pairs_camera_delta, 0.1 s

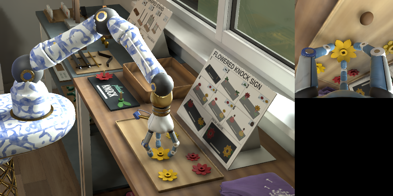R 42 181 1636, -2 89 45, 83 -24 50, 58, tips 0 -35 146, 32 17 146, -34 19 146. Base. Camera 930, 2 -89 -46

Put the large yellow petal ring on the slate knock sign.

position x=+0 y=-12 z=-5 grip=-15 thumb thumb_x=+0 thumb_y=+1 thumb_z=-1 index index_x=-4 index_y=-1 index_z=-1 middle middle_x=+6 middle_y=-2 middle_z=-1
